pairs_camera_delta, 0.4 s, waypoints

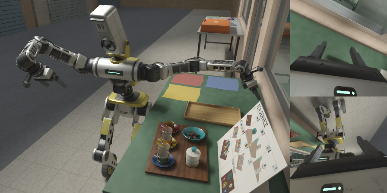R -470 -59 1193, 33 50 80, -91 -5 41, 110. L 666 -10 1363, 56 76 32, -10 45 -89, 75. Base. Camera 755, 0 -89 -45

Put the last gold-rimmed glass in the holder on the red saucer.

R: position x=+0 y=+0 z=+0 | L: position x=+25 y=-4 z=+16 rotation rx=-0.1 ry=-2.8 rz=-1.7 | base forward=+0 left=+0 turn_left=+0.0
